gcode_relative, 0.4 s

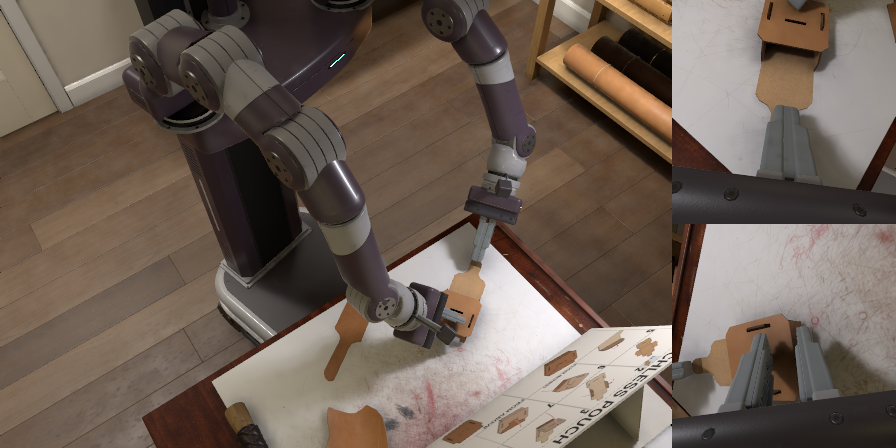R 559 -103 804, 36 51 -79, 28 -86 -42, 24. L 502 53 797, 25 -75 -62, -95 -31 0, 0. Base. Camera 832 -577 1880, -44 38 -81, 73 68 -8

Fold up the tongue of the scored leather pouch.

T1 G91 G1 X-0.1 Y-0.5 Z0.0 A0.0 B0.0 C0.0 S22.3
T2 G91 G1 X2.6 Y-8.7 Z-3.9
